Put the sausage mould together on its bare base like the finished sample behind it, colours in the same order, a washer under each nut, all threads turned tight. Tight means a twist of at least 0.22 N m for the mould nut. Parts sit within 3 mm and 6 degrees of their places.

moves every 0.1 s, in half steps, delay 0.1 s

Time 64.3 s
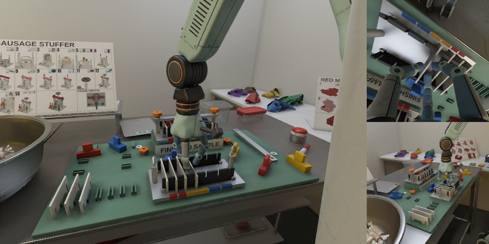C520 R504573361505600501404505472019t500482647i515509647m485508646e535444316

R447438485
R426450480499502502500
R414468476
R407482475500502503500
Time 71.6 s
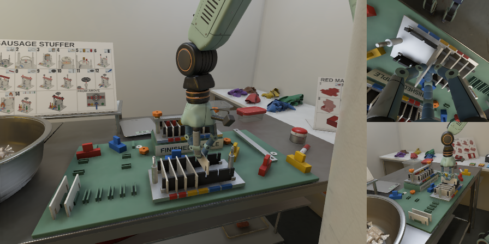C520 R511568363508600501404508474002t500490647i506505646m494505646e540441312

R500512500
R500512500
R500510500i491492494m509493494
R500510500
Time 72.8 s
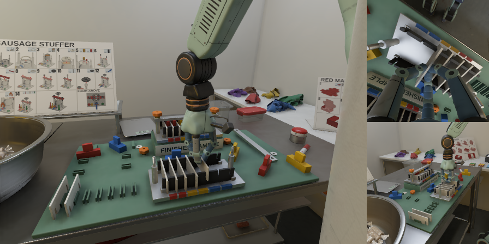C520 R511572363508600501404508474002t500490647i506505646m494505646e538443315

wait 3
R500498500
R500502500
R500508500i492492494m508492494
R500510500
R500510500
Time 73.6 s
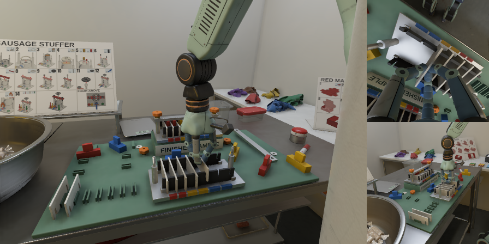C520 R511573363508600501404508474002t500490647i506505646m494505646e538443316

R501512498
R500512500502500501500
R500510500
R500510500
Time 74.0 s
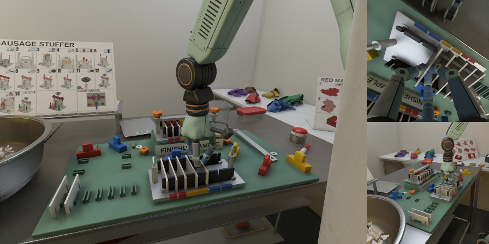C520 R511576363508600501404508474002t500490647i506505646m494505646e537444317

R500508500
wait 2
Rt500509496i493492495m507493495
Rt500504498i497496498m503497498
Rt500499500i501500500m499500500
Rt500498500i502501500m498501500
Rt500496500i504502500m496502500
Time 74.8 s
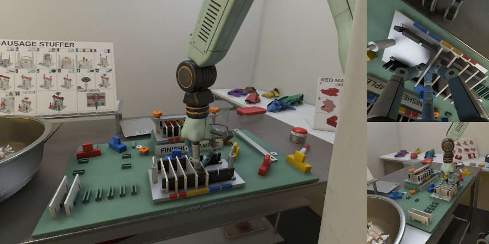C520 R511577363507600502404508474003t500488648i507505647m493505647e536444318

Rt500493499i508504500m492504500
Rt500495499i509504500
Rt500498499i505502500m495502500
hold
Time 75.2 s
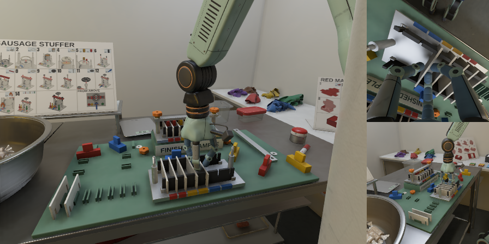C520 R511577363507600502404508474017t500482647i513508646m487508646e536444318

R498482499
R496456499
R477438494
R450436485
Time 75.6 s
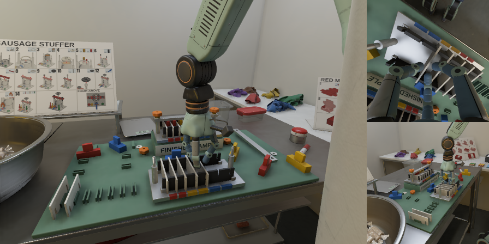C520 R511572363507600502404508474020t500482646i515509646m485509646e538443315

R426448480499500502500
R411466476499500504500
R405478474
R402484474500502503500
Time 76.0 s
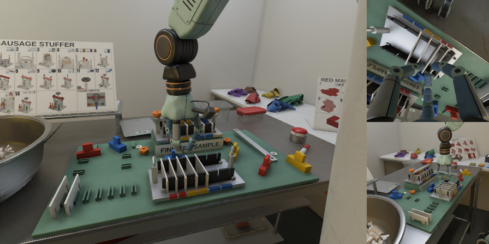C520 R496561359506600502404506474020t500482646i515509646m485509646e537441309

R402492474499502504500
R402496474
R402498474499500504500
R401502473499500504500
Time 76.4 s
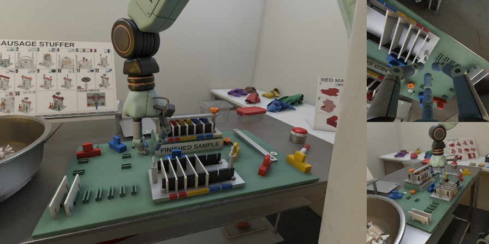C520 R474558353505600501403505475020t500482646i515509646m485509646e529444311

R402506474499500504500
R402510474499500504500
R405516474499500504500
R405524474501500506500
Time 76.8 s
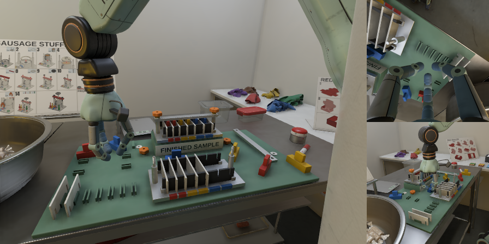C520 R452559347503600501403503475020t500482646i515509646m485509646e516449312

R412538477
R424552479
R447556485499500504500
R474552494
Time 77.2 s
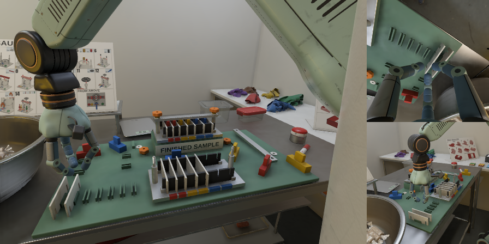C520 R433567341501600501403501475020t500482646i515509646m485509646e502459313

R494532501
hold
hold
R500500500
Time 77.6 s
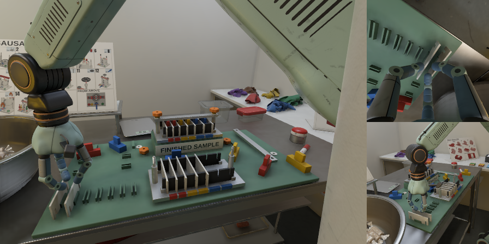C520 R430575340499600501403500475020t500482646i515509646m485509646e498463314

hold
hold
R501510498
R501522498
R500526500
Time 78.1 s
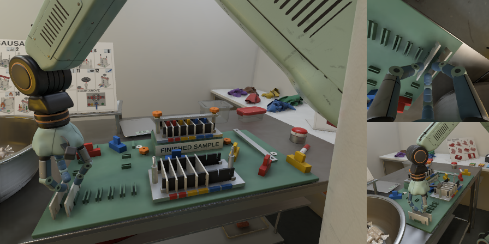C520 R430577340499600501403499475020t500482646i515509646m485509646e498463314

R500524500
R500514500
hold
hold
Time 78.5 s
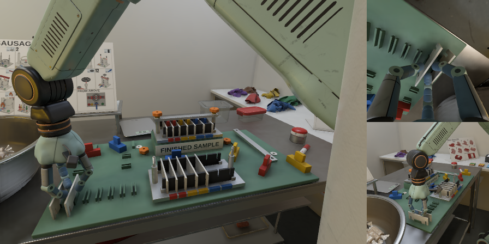C520 R430581340499600501403499475020t500482646i515509646m485509646e496465315

Rt500505500i496498500m504498500
hold
Rt500505500i496497500m504498500
Rt500505500i496497500m504497500
Rt500504500i496497500m504497500
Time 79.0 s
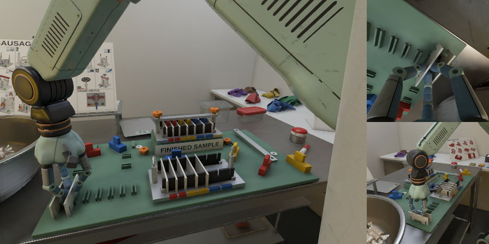C520 R430581340499600501403499475011t500488646i511507646m488507647e496465315

Rt500499500i496497500m504497500
Rt500499500i500500499m505497500
Ri501500499m505497499
Rt500502499i498499499m502499499
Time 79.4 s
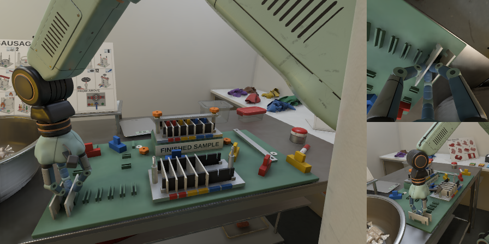C520 R430580340499600501403499475006t500487647i509506647m492505647e496465315

Rt500506497i493496497m505497496
Rt500509496i489493495m508494494
Rt500509496
R500496500i492495496
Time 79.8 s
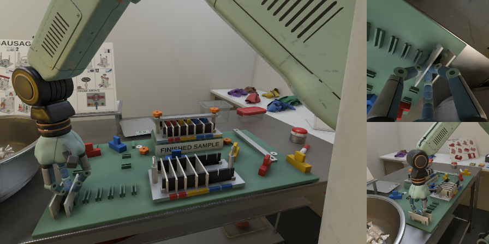C520 R430581340499600501403499475002t500488646i507504646m494504646e496465315

R500474500
R504448501
R522426505i493494495m508494495
R539416509
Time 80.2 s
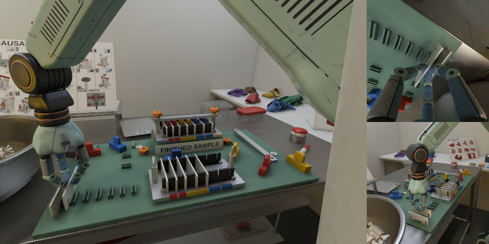C520 R431573340499600501403499475002t500489647i506505646m494504646e498462314

R560424515
R576440521
R586456524500500497500
R592470526m507493495
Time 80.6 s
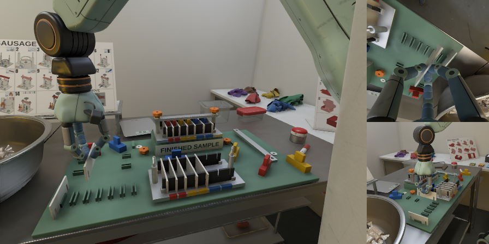C520 R445557344499600501403499475002t500489647i506504646m494504646e512451312

R597480527
R598486526
R598492526
R597496527
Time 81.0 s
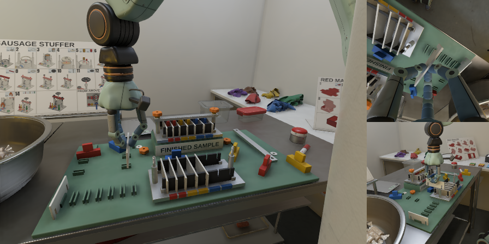C520 R466553350499600501403499475002t500488647i506504646m494504646e527444310

R599500527
R599502527
R598504526
R597508527
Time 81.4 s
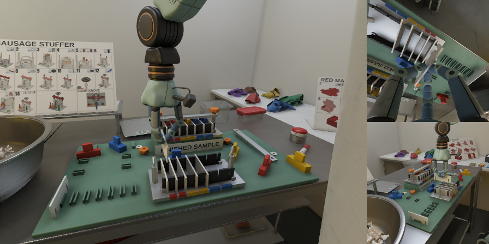C520 R488553356499600501403499475002t500488647i506504646m494504646e539440306

R597512527
R595516526
R588526525
R578536522i494493496m506493496
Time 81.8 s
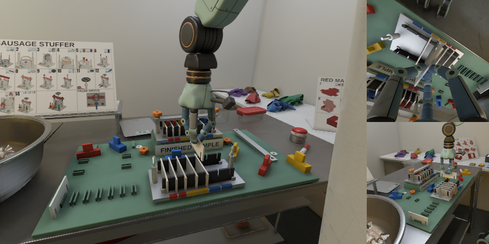C520 R510556362499600501403499475002t500488647i506504646m494504646e545438304

R553542515
R528542507
R509526502
R502508501
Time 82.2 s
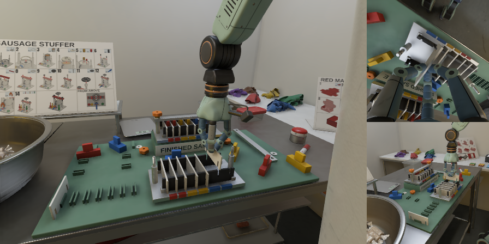C520 R520565365500600501403500475002t500488647i506504646m493503646e545439308

R500500500500498500500
hold
hold
hold
hold
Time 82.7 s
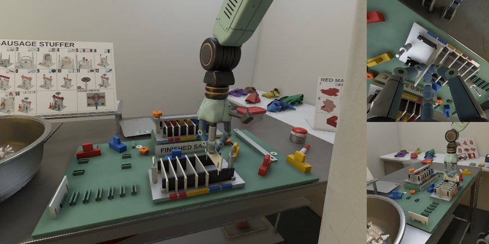C520 R520565365500600501403500474002t500488647i506504646m493503646e545439309

R499502502500500497500
R497504503499498494500
R497508503
R500510503500498497500
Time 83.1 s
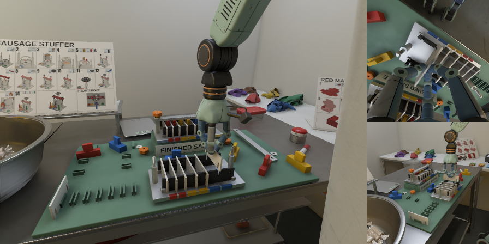C520 R520566365502600501404502473002t500488647i506504646m493503646e544440310

R502510501
R500510500
R498510499
R500510500
